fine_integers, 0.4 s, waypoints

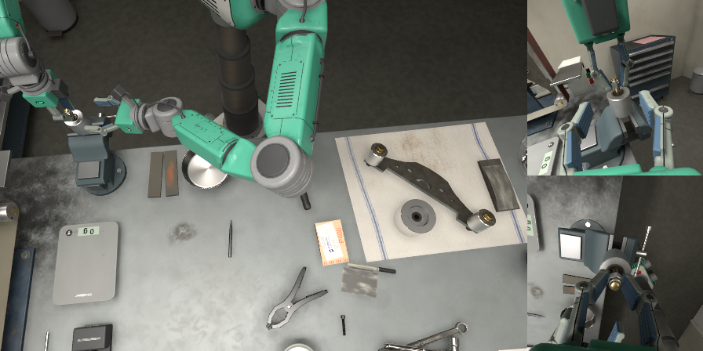R 543 -20 227, 0 -1 -100, -67 -74 1, 19. L 498 42 234, 60 -78 -20, -79 -61 0, 66. Base. Camera 500 662 1010, -24 -24 -94, -72 70 0
54330,-2026,22681,29206,-11235,25,1932,49820,4224,23439,18610,-9171,15246,6629,0,0,0

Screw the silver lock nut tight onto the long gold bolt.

54318,-1982,23272,29214,-11159,8,0,49830,4225,23442,18610,-9170,15244,6631,-5,14,0
